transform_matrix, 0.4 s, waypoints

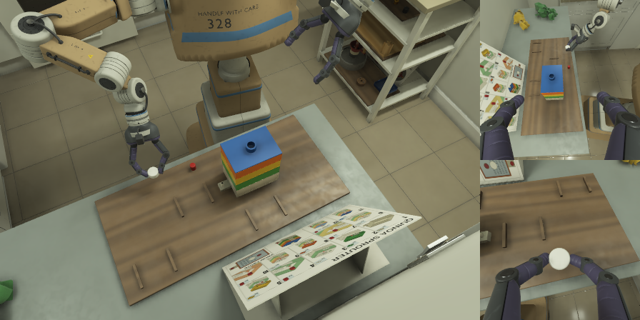R 436 -361 92, 61 -2 -79, -5 -100 -1, 25, tips 0 -22 145, 0 20 146. L 427 60 403, 11 -65 -75, -99 -16 0, 112, tips 0 65 146, 0 -64 147. Base. Camera 960 -238 988, -47 13 -87, 27 96 -1
right matrix: 0.791 -0.049 0.610 0.436 -0.045 -0.999 -0.022 -0.361 0.611 -0.010 -0.792 0.092; gripper: 0.025; thumb: 0.000 -0.022 0.145; index: 0.000 0.020 0.146
left matrix: 0.119 -0.987 0.109 0.427 -0.742 -0.161 -0.650 0.060 0.659 -0.003 -0.752 0.403; gripper: 0.112; thumb: 0.000 0.065 0.146; index: 0.000 -0.064 0.147
base: 0.000 0.000 0.000

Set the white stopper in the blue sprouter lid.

right matrix: 0.789 0.071 0.610 0.447 0.056 -0.997 0.044 -0.306 0.611 -0.001 -0.791 0.167; gripper: 0.010; thumb: 0.000 -0.006 0.140; index: 0.000 -0.003 0.137
left matrix: 0.119 -0.987 0.109 0.427 -0.742 -0.161 -0.651 0.060 0.660 -0.004 -0.752 0.403
